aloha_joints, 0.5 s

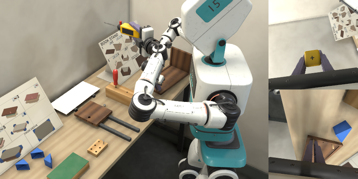R joints 92 67 -124 120 71 -93 -2, 279 -422 838, -25 -45 -86, 86 -50 1, 7. L joints 100 12 -78 115 24 -46 -12, 423 -224 1320, 51 -86 0, -1 0 -100, 42. Torso joints 388. Base. Camera 322 1110 1947, 6 -80 -59, -100 -7 0
[1.750, 0.216, -1.354, 2.008, 0.426, -0.804, -0.214, 0.33, 1.604, 1.165, -2.165, 2.102, 1.248, -1.621, -0.028, 0.05, 0.388, 0.000, 0.000, 0.000]

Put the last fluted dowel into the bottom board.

[1.754, 0.213, -1.352, 2.002, 0.430, -0.801, -0.216, 0.25, 1.573, 1.166, -2.154, 2.091, 1.231, -1.598, -0.032, 0.00, 0.386, 0.000, 0.000, 0.000]
